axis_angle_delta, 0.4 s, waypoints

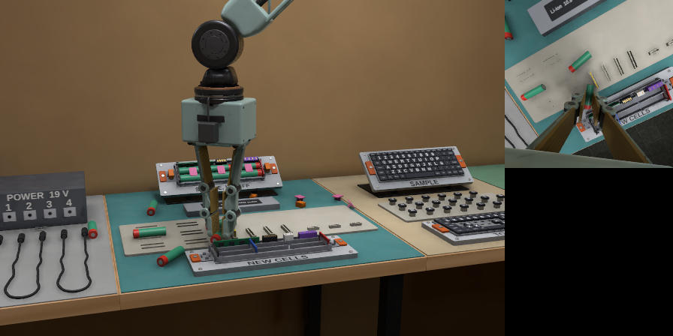R 831 -314 46, 0 0 -100, -82 58 0, 16. Base. Camera 1064 738 421, -26 -93 -24, -96 27 0

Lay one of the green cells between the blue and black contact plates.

position: 0.1 0.8 2.3; rotation: 0.05 0.16 0.99 29.1; gripper: 1.0
base: 0.0 0.0 0.0
